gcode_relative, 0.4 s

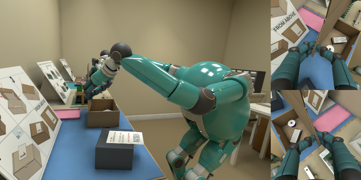R 696 -221 169, 43 53 -73, 78 -63 0, 0, tips 0 -8 145, 12 6 145, -12 11 147. L 721 65 170, 34 -60 -72, -87 -49 0, 0, tips 0 8 145, 12 -6 146, -12 -11 147. Base. Camera 775 679 325, -37 -91 -20, -93 36 7

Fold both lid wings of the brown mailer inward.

T1 G91 G1 X-17.3 Y16.0 Z0.3 A0.3 B-0.1 C-16.7 S0.0
T1 M100 (middle) 0.0 -1.0 -0.1
T2 G91 G1 X-20.3 Y-12.6 Z0.7 A0.0 B-0.1 C16.7 S0.2
T2 M100 (index) 0.0 1.0 -0.6
